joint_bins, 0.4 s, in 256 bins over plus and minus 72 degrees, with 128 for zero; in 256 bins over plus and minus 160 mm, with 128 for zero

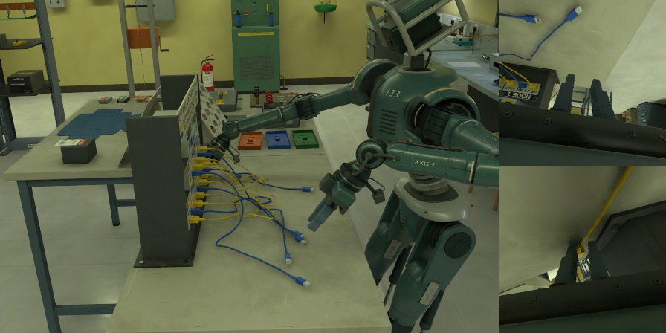R joints 56 48 -63 47 108 -37 -29, 662 -428 879, 67 29 -69, -18 96 24, 18. L joints 106 96 -104 128 79 -59 19, 422 368 1058, 57 -15 -81, 26 97 1, 25. Torso joints 443. Base. Camera 696 1397 1615, -12 -92 -37, -99 14 -3

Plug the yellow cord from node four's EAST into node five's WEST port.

128 128 128 128 128 128 128 0 128 128 128 128 128 128 128 59 128 128 128 128
